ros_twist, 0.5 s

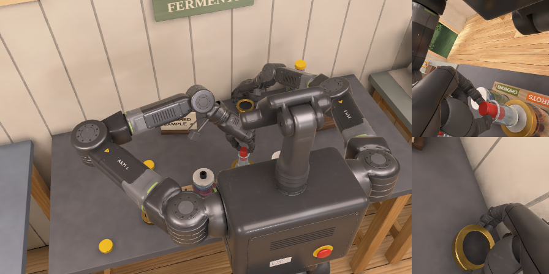R 673 -121 21, 0 0 -100, 70 71 0, 66, tips 15 5 124, 24 86 125, 7 86 125, -10 40 60, -21 39 54. L 292 6 224, 9 -20 -98, 61 79 -11, 7, tips 15 -31 124, 16 -60 125, 7 -45 63, -10 -43 56, -22 -42 51. Base. Camera -426 250 1134, 65 -12 -75, -23 -97 -5

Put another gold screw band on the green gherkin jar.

right_twist: {linear: {x: -0.133, y: 0.056, z: 0.066}, angular: {x: -0.01, y: 0.00, z: 1.03}}
right_gripper: {position: 0.052}
right_thumb: {thumb_x: 0.000, thumb_y: 0.000, thumb_z: 0.000}
right_index: {index_x: 0.000, index_y: 0.000, index_z: 0.000}
right_middle: {middle_x: 0.000, middle_y: 0.000, middle_z: 0.000}
right_ring: {ring_x: -0.001, ring_y: 0.003, ring_z: -0.005}
right_little: {little_x: -0.002, little_y: 0.001, little_z: -0.005}
left_twist: {linear: {x: 0.000, y: -0.001, z: 0.005}, angular: {x: 0.00, y: 0.00, z: 0.00}}
left_gripper: {position: 0.013}
left_thumb: {thumb_x: -0.002, thumb_y: 0.022, thumb_z: 0.004}
left_index: {index_x: -0.001, index_y: -0.023, index_z: 0.004}
left_middle: {middle_x: 0.000, middle_y: 0.000, middle_z: 0.003}
left_ring: {ring_x: 0.001, ring_y: -0.001, ring_z: 0.002}
left_little: {little_x: 0.000, little_y: 0.000, little_z: 0.000}
cmd_vel: {linear: {x: 0.000, y: 0.000}, angular: {z: 0.000}}
